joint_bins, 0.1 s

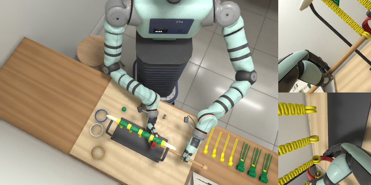R joints 31 16 -38 99 137 66 16, 592 -61 926, 91 30 28, 35 -25 -90, 65, tips 13 1 104, 18 78 105, 3 80 105. L joints 56 38 -50 86 24 -37 60, 661 74 937, 50 -24 -83, -75 36 -56, 7, tips 13 -31 104, 18 -50 106, 4 -51 105. Torso joints 252. Base. Camera 659 -131 1895, -30 -1 -95, -1 100 0

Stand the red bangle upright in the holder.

129 128 128 126 129 126 129 159 128 128 128 128 128 128 128 128 128 127 126 129 131 126 124 130 0 128 128 128 128 128 128 128 128 128 128 128 128 128
